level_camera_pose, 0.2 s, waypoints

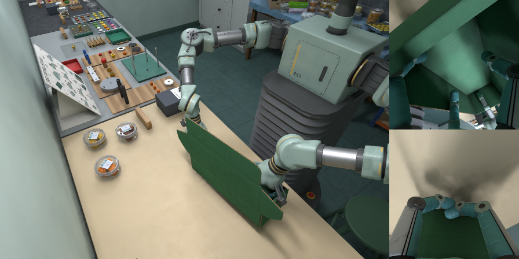R 9 789 630, 17 95 -26, 98 -13 16, 28, tips 0 -6 134, -10 -2 124, -41 28 137. L 194 720 417, -26 96 10, -77 -14 -63, 101, tips 0 58 146, 51 -29 146, -50 -29 146. Base. Camera 805, -1 72 70, 100 2 0
R502697407517595474598487516028t500500500i500500500m500500500 L548680354474596510423486437101t500500500i500500500m500500500 B500500500

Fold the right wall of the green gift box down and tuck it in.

R497698412509598483599493512013t500503497i508501507m518486494 L545689355468593520422487439111i514497496m499498500
